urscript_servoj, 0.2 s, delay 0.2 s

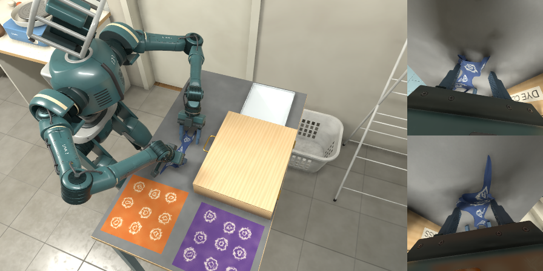R joints 92 42 -113 111 -82 45 -30, 403 -70 16, -1 46 -89, -100 -2 0, 68. L joints 70 40 -86 108 -97 60 -20, 413 41 16, 2 -48 -88, 100 7 -1, 64. Torso joints 351. Base. Camera 828 -661 1091, -27 55 -79, 92 38 -5
servoj([1.6001, 0.7304, -1.9649, 1.9293, -1.4305, 0.7788, -0.5170]) # right
rq_move(97) # right
servoj([1.2158, 0.6929, -1.4966, 1.8921, -1.6918, 1.0438, -0.3535]) # left
rq_move(106) # left
set_torso([0.351])
set_base([0.000, 0.000, 0.0000])

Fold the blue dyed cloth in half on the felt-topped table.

servoj([1.5787, 0.7162, -1.9922, 1.8758, -1.4314, 0.8127, -0.5377]) # right
rq_move(71) # right
servoj([1.2078, 0.6826, -1.5327, 1.8499, -1.7239, 1.0710, -0.3931]) # left
rq_move(83) # left
set_torso([0.348])
set_base([0.000, 0.000, 0.0004])
